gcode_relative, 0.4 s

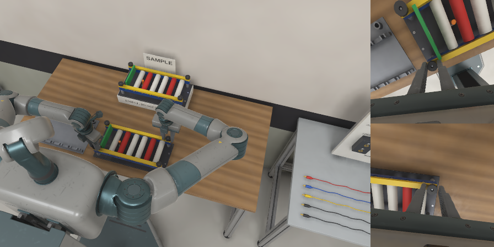R 533 -178 894, 0 0 -100, -1 -100 0, 34. L 386 151 895, 0 1 -100, -31 -95 -1, 27. Base. Camera -145 -449 2235, 50 14 -86, 28 -96 1

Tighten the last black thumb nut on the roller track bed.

T1 G91 G1 X-0.3 Y-0.3 Z-0.9 A-0.1 B0.0 C-37.4 S0.4
T2 G91 G1 X0.0 Y-0.4 Z0.8 A-0.1 B-0.1 C-46.5 S0.4
